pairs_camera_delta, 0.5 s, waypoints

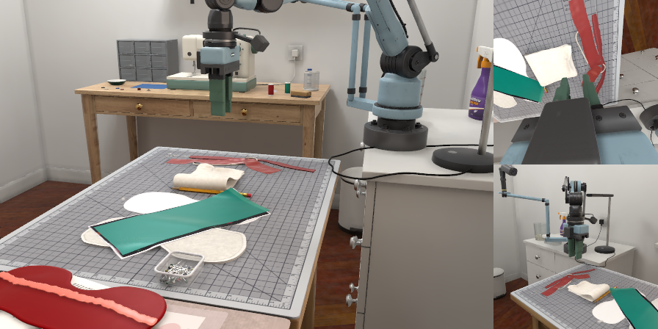R -52 -116 967, 0 95 31, 30 -29 91, 28. Camera 1139, 0 -95 -30

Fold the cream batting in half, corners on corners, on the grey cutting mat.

done
